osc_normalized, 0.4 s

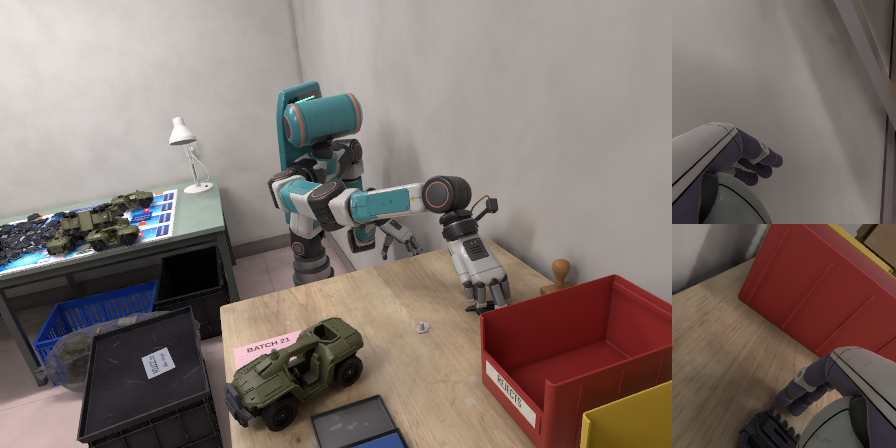R 770 -524 895, 6 5 -100, 68 -74 0, 59, tips 15 11 122, 23 84 123, 6 86 123, -8 31 78, -18 32 71. L 381 -18 659, 0 0 -100, -100 0 0, 93, tips 15 10 122, 21 -103 119, 4 -105 123, -13 -106 119, -28 -102 98. Camera 910 -1238 1403, -48 77 -41, 87 48 -12

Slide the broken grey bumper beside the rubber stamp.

[0.000, 0.000, 0.000, 0.000, 0.000, 0.000, 0.14, 0.001, 0.029, 0.001, -0.003, -0.045, 0.001, 0.001, -0.036, 0.001, 0.000, 0.000, 0.000, 0.000, 0.000, 0.000, 0.000, 0.000, 0.000, 0.000, 0.000, 0.000, -1.00, 0.000, 0.000, 0.000, 0.000, 0.000, 0.000, 0.000, 0.000, 0.000, 0.000, 0.000, 0.000, 0.000, 0.000, 0.000]
